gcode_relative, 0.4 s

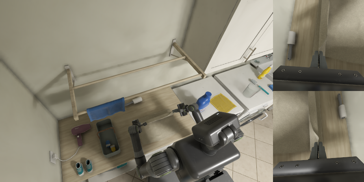R 500 -174 135, 47 45 -76, 85 0 52, 2. L 500 180 135, 46 -45 -76, -86 0 -52, 2. Camera -26 418 1360, 57 -23 -79, -37 -93 0

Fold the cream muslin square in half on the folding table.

T1 G91 G1 X-48.5 Y-0.2 Z-45.2 A0.0 B4.2 C0.4 S0.0
T2 G91 G1 X-49.4 Y-0.9 Z-45.0 A-0.1 B4.2 C0.2 S0.0
